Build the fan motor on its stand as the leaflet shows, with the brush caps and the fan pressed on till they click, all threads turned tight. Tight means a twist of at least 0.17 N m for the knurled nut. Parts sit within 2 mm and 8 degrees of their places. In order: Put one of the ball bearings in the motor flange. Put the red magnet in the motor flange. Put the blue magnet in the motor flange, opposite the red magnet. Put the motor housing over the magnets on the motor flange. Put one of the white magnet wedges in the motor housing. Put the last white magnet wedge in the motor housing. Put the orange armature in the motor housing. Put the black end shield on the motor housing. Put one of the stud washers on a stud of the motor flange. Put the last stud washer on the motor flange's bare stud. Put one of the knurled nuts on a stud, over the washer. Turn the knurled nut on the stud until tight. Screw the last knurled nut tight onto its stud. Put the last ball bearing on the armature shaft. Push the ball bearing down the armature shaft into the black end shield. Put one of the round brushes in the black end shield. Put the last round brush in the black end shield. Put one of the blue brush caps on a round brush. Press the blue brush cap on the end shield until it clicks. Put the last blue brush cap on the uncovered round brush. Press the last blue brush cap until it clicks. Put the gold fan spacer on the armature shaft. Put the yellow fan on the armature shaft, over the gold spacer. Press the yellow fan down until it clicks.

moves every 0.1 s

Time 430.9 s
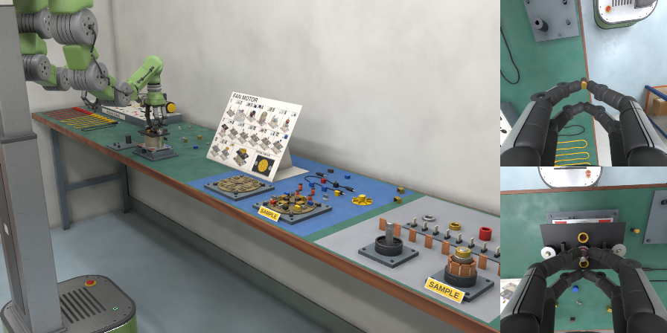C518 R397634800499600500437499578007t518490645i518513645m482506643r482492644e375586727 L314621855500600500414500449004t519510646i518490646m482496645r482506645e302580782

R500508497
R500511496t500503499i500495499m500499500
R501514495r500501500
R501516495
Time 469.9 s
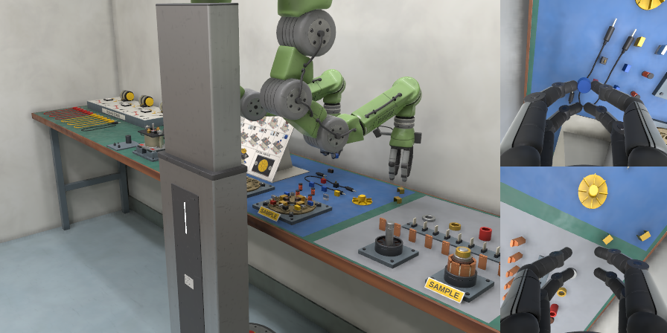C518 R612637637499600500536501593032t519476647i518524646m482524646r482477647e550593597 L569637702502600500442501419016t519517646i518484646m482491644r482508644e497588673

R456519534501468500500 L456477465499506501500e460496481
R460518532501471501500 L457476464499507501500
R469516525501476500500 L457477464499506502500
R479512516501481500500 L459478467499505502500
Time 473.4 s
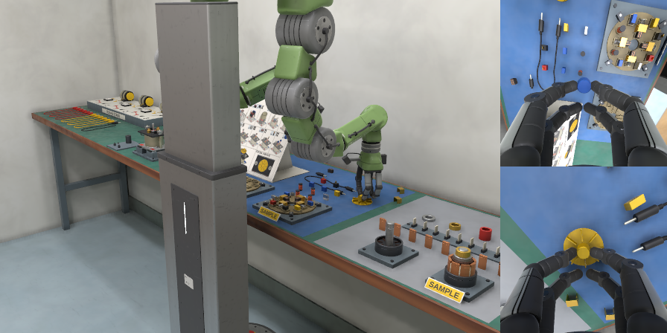C518 R595659653499600500485500599016t519484646i518516646m482511644r482491644e543600596 L541622678500600500431500428016t519517646i518484646m482491644r482508644e468581663

Rt500506498m500498500
hold
hold
R499485499 L500499495500493500500
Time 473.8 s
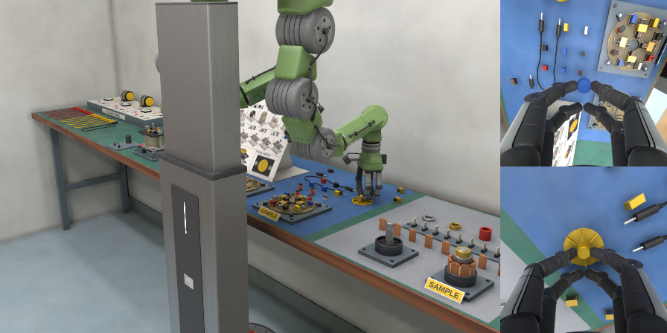C518 R595659653499600500485500599016t519485646i518516646m482509644r482492644e543600596 L541622678500600500431500428016t519517646i518484646m482491644r482508644e468581663

R500469498 L500499492500485500500
R505454494500503500500e501494500 L500499492500477500500e500502500
R511447488500507500500e504496502 L500500494500473500500e500503500
R521449480500510501500e506496504 L500499496500470500500e501503500
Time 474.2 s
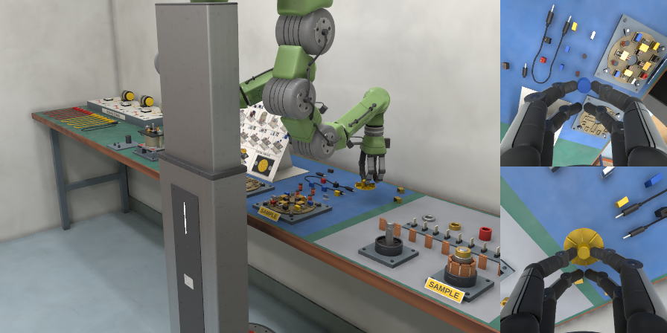C518 R597643650500600501489499599016t519485646i518516646m482509644r482492644e544597596 L541622676500600500455500411016t519517646i518484646m482491644r482508644e468581663

R528456474499511501500e510495503 L500499496500471500500e499500500
R526468475499510501500e511496504 L500500496500475500500t500494498e499500500
R520478482499509501500e509497503 L500500496500481500500e500501500
R511488490 L500500498500489500500
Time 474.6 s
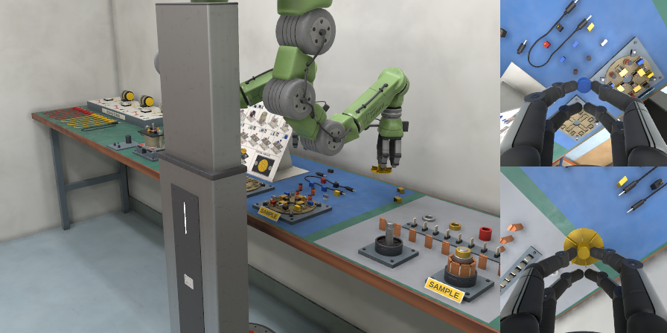C518 R606629642500600501502499600016t519485646i518516646m482508644r482492644e550594598 L541622675500600500487500401016t519516646i518484646m482491644r482508644e468581663

L499499499
hold
hold
hold
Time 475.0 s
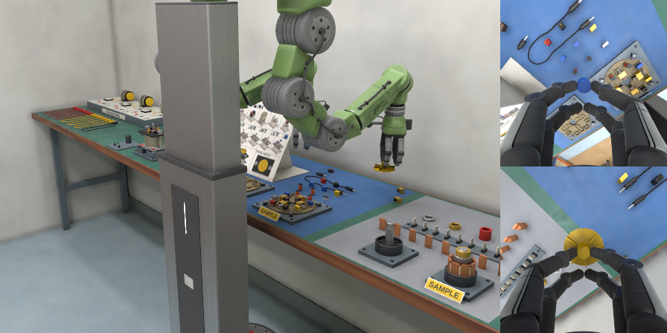C518 R608627640499600500505500600016t519485646i518516646m482509644r482492644e550593598 L541622674500600500494500400016t519516646i518484646m482491644r482508644e468581663

B497504500
B492513500
B486523500
L495499501500500499500 B480532499
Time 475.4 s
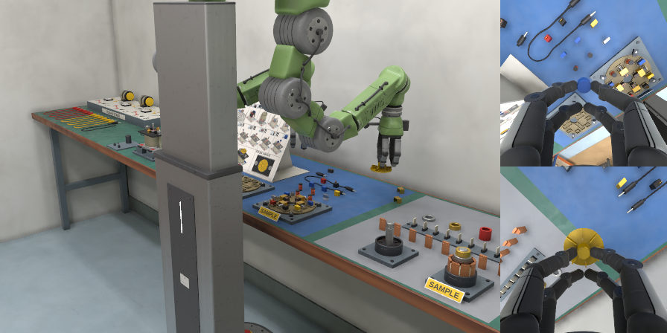C518 R606628641498600501505499600016t519485646i518516646m482508644r482492644e545592600 L539622675499600500494500400016t519516646i518484646m482491644r482508644e463581665

B475540499
B471547499
B468553500
L500500500 B466556499
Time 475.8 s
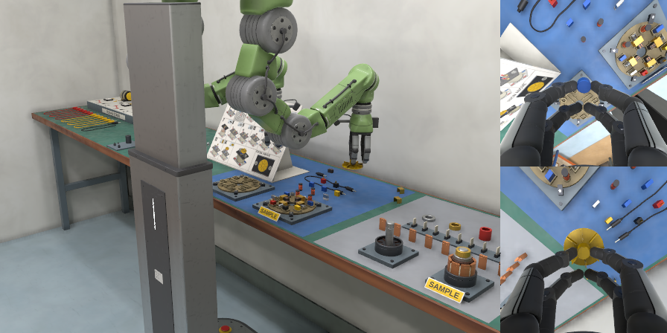C518 R582627649499600500505500600016t519485646i518516646m482509644r482492644e524592607 L515622683500600500493500400016t519516646i518484646m482491644r482508644e442581672

B464558499
B464559499
B464558499
B467555499
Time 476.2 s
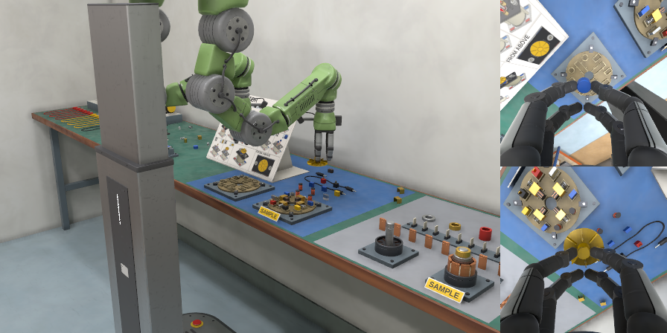C518 R558628657499600500505500600016t519485646i518516646m482508644r482492644e496593616 L492622691500600500493500400016t519516646i518484646m482491644r482508644e415581682

B469551500
R501500499 B472545500
B476538499
B482530499
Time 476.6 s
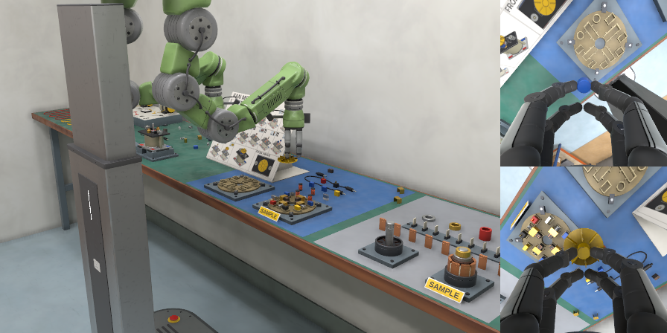C518 R532627666500600500506500600016t519485646i518516646m482508644r482492644e475592624 L466622700501600500493500400016t519516646i518484646m482491644r482508644e394581689

B488521500
B493511500
B498505500
B500507500
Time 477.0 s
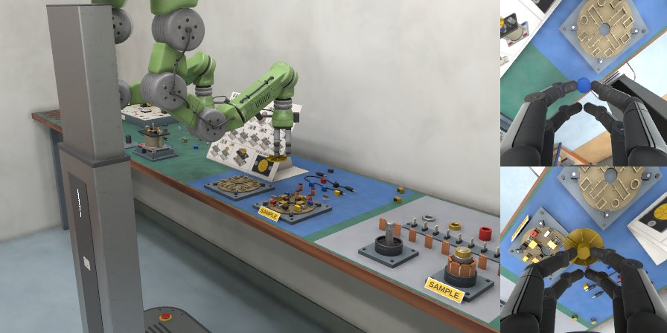C518 R526627668499600500506500600016t519485646i518516646m482508644r482492644e468593626 L460622703501600500493500400016t519516646i518484646m482491644r482508644e387581692

B500515500
B500524500
B500533500
B500541500
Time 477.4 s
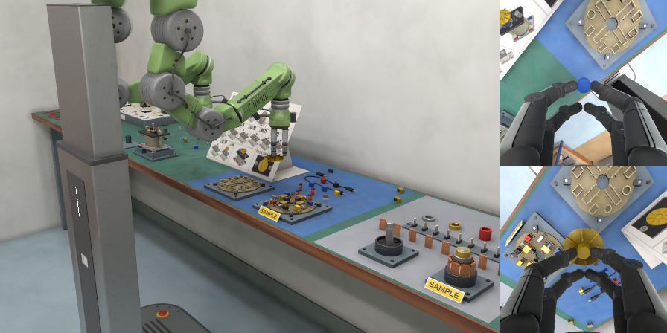C518 R522628674499600501506499600016t519485646i518516646m482508644r482492644e463592633 L455622709500600500493500400016t519516646i518484646m482491644r482508644e381581699

B500548500
B500553500
B500557500
B500561500
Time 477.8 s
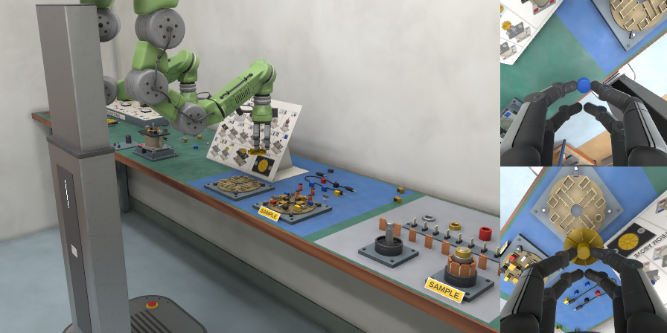C518 R507628692499600500506500600016t519485646i518516646m482508644r482492644e449592650 L441622726500600500493500400016t519516646i518484646m482491644r482508644e368581716

B500564500
B500567500
B500568500
B500568500
